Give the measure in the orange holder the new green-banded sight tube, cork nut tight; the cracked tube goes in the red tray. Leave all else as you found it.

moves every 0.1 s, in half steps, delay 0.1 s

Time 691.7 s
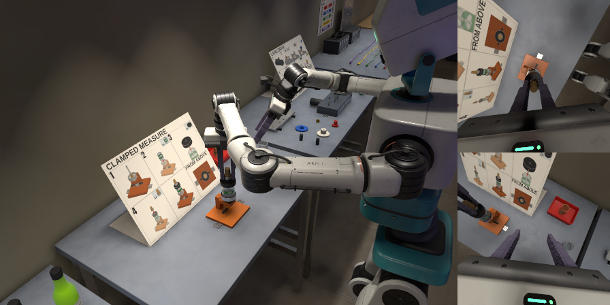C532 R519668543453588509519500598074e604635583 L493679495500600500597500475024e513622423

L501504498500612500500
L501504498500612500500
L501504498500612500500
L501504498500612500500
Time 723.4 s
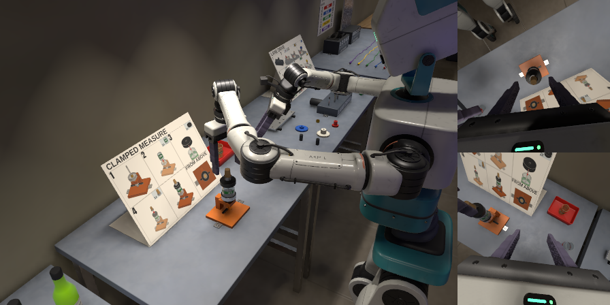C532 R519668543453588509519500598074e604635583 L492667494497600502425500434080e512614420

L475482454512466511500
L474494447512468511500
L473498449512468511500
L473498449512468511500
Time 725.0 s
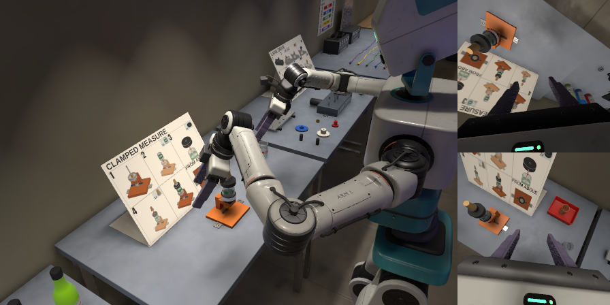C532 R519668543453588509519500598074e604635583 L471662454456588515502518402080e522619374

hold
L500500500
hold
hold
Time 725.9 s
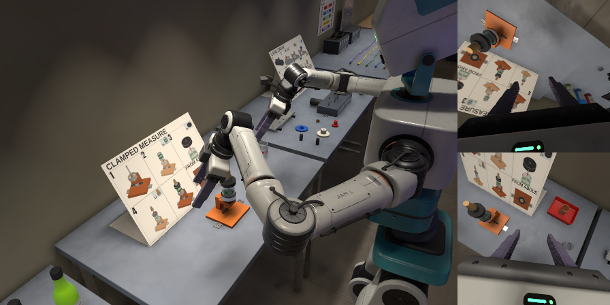C532 R519668543453588509519500598074e604635583 L471662454456588516502518402080e522619374

hold
hold
hold
hold
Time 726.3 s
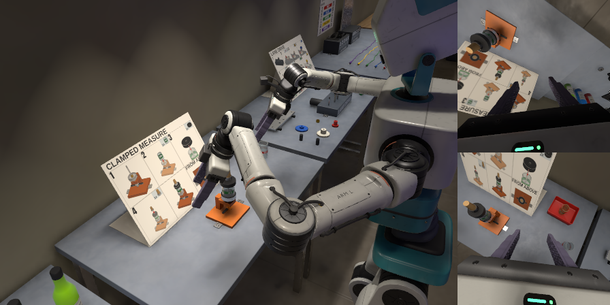C532 R519668543453588509519500598074e604635583 L471662454456588516502518402080e522619374

hold
hold
hold
hold
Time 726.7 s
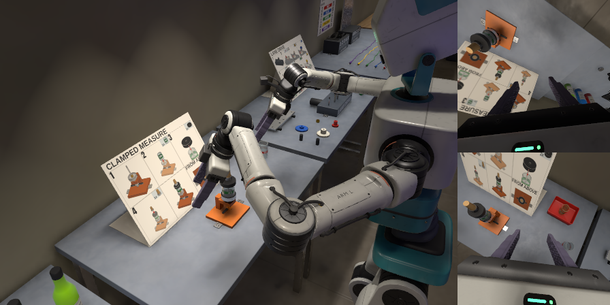C532 R519668543453588509519500598074e604635583 L471662454456588516502518402080e522619374

done
